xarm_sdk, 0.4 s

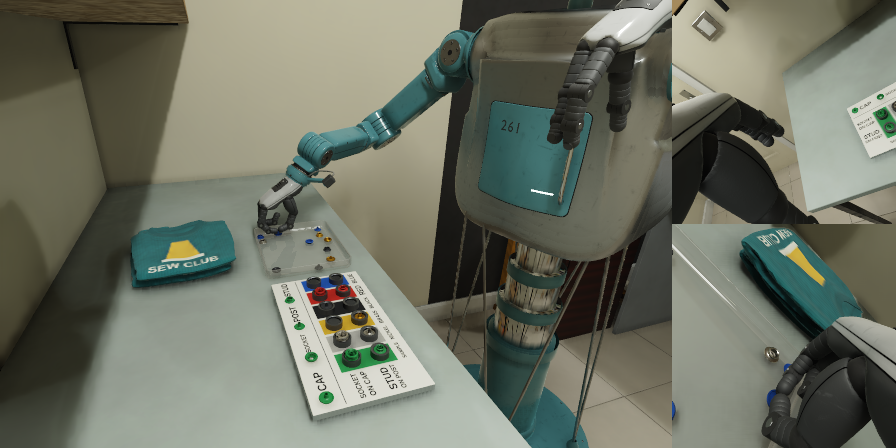R 489 -384 8, 3 0 -100, 98 -20 3, 0, tips 18 36 106, 19 52 108, 7 44 74. L 398 222 349, 0 0 -100, -100 0 0, 96, tips 15 12 123, 21 -106 124, 4 -106 125. Base. Camera 866 431 429, -51 -76 -41, -83 56 0
right.set_servo_cartesian([489.4, -383.9, 7.8, 178.2, -0.2, 78.5])
right.set_gripper_position(0)
right.move_thumb(17.5, 36.4, 106.3)
right.move_index(19.0, 52.1, 108.0)
right.move_middle(6.5, 43.6, 73.5)
left.set_servo_cartesian([398.1, 221.6, 349.4, 180.0, 0.0, -90.0])
left.set_gripper_position(850)
left.move_thumb(15.2, 12.0, 123.1)
left.move_index(21.2, -105.7, 124.2)
left.move_middle(4.1, -106.2, 125.3)
base.move(0.0, 0.0, 0.0)

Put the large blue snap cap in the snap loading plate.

right.set_servo_cartesian([498.1, -340.7, 38.5, 178.1, -0.2, 82.0])
right.move_thumb(17.5, 38.4, 105.3)
right.move_index(19.0, 49.1, 107.1)
right.move_middle(6.6, 43.7, 68.3)
left.set_servo_cartesian([398.0, 221.6, 349.5, 180.0, 0.0, -90.0])
base.move(-0.1, 0.0, 0.0)
